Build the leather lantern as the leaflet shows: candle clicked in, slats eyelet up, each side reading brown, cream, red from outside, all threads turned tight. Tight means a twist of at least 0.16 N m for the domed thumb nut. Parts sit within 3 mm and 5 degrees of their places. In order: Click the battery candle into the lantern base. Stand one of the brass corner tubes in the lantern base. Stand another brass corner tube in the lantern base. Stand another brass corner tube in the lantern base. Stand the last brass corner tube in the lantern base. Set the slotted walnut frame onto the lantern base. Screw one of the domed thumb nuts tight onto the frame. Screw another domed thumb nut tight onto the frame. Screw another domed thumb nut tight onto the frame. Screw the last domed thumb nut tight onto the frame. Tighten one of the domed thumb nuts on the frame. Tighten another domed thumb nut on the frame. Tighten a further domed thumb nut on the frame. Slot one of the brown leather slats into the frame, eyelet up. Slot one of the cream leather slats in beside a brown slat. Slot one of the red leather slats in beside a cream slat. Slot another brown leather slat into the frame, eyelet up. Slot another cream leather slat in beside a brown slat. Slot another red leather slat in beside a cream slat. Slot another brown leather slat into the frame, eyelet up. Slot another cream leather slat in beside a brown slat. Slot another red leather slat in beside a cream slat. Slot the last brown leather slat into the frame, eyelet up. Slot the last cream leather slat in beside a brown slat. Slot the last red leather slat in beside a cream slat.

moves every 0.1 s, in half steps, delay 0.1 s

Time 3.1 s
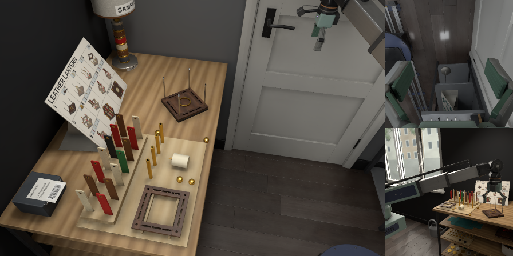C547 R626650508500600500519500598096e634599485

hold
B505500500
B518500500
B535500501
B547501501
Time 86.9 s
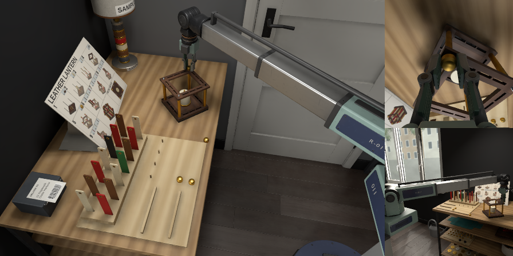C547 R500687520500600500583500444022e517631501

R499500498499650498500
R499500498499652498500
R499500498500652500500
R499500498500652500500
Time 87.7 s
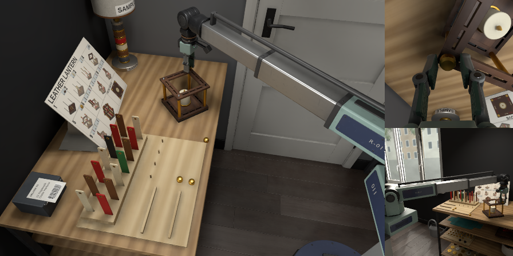C547 R500687519500600500446500416032e516631500

hold
hold
hold
R500500500500452500500
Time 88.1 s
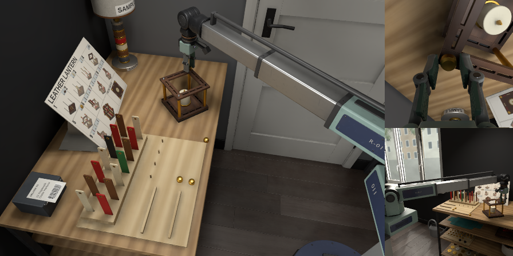C547 R500687520500600500441500419031e516631501

R500500500500406500500
R500500500500368500500
R500500500500356500500
R500500500500352500500
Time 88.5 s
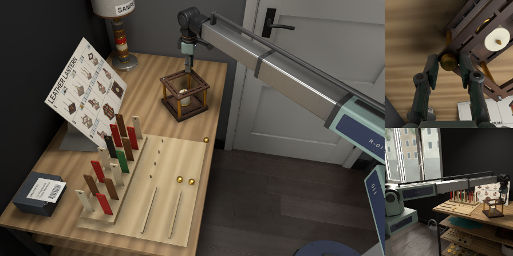C547 R500687520500600500485500401031e516631501

R500500500500350500500
R500500500500348500500
R500502500500348500500
R500502500500350500500
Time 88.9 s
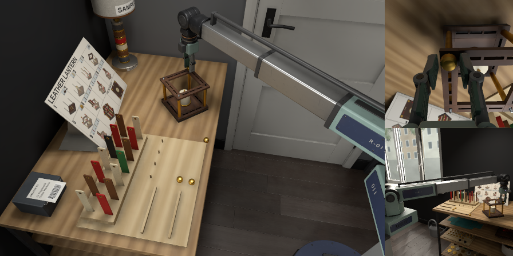C547 R500687520500600500571500429031e517631501

R500500500499350498500
R500500500499350498500
R500500500500348500500
R500500500500348500500
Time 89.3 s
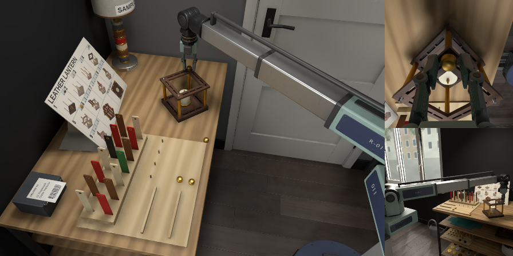C547 R500688520500600500600500494031e516632501

R500500500500348500500
R500500500500350500500
R499500498500350500500
R499500498500350500500
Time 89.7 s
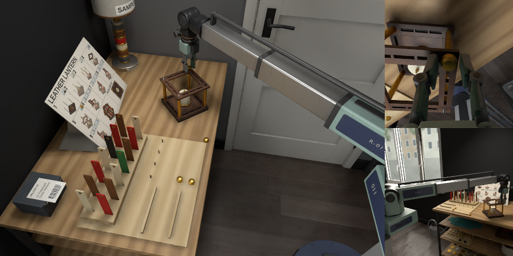C547 R500688520500600500571500570031e516632501

R500500500500348500500
R500500500500348500500
R500500500500348500500
R500500500500350500500
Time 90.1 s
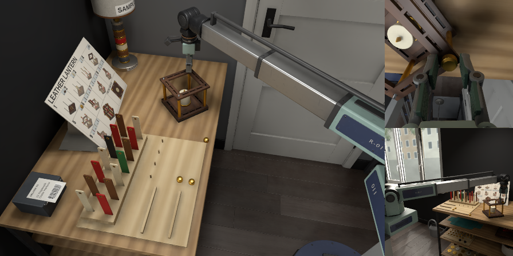C547 R500688520500600500496500600031e516632501

R500500500500350500500
R500500500500350500500
R500500500500350500500
R500500500500348500500
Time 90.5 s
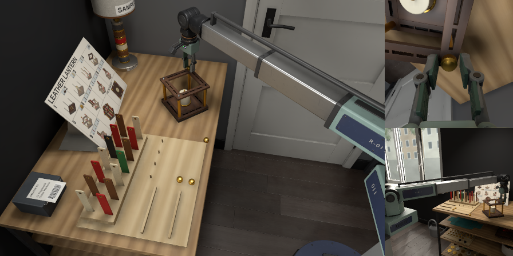C547 R500688520500600500423500564031e516632501

R500500500500348500500
R500500500500348500500
R500500500500358500500
R500500500500396500500
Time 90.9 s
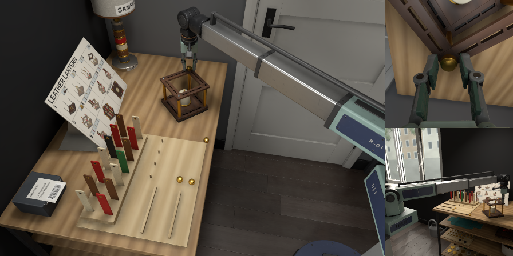C547 R500688520500600500401500486031e516632501

R500500500500440500500
hold
R500500500500494500481
hold
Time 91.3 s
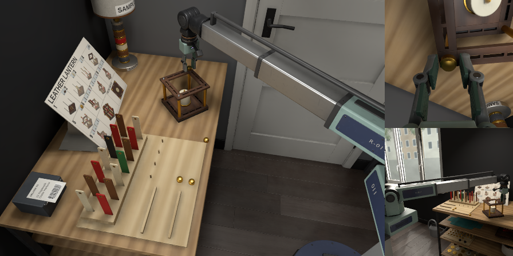C547 R500688520500600500412500452031e516632501

hold
R500500500500500500500
hold
hold
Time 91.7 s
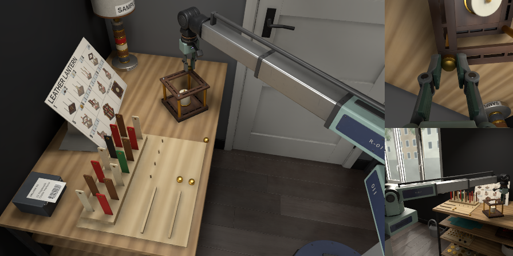C547 R500688520500600500412500452021e516632501

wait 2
R500500500500546500500
R500500500500592500500
R500500500500632500500
R500500500500644500500
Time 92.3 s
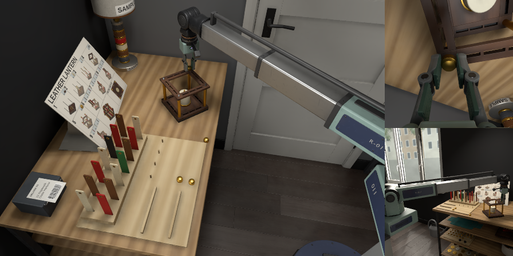C547 R500688520500600500402500479021e516632501

R500500500500650500500
R500500500500650500500
R500500500500652500500
R500500500500650500500
